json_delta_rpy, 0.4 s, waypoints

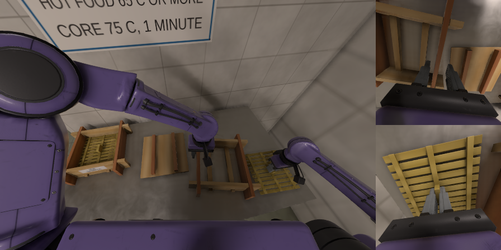R 340 -413 876, 1 0 -100, -14 99 0, 11. L 364 -50 983, 0 -1 -100, 4 100 -1, 40. Base. Head 0 52. Camera 126 0 1494, 62 0 -78, 0 -100 0

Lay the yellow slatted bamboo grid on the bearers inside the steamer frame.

{"right": {"position": {"x": 0.1, "y": 0.7, "z": 17.6}, "rotation": {"roll": 0.0, "pitch": -0.1, "yaw": 0.0}, "grip": 0.00}, "left": {"position": {"x": -0.1, "y": -0.1, "z": 0.0}}}
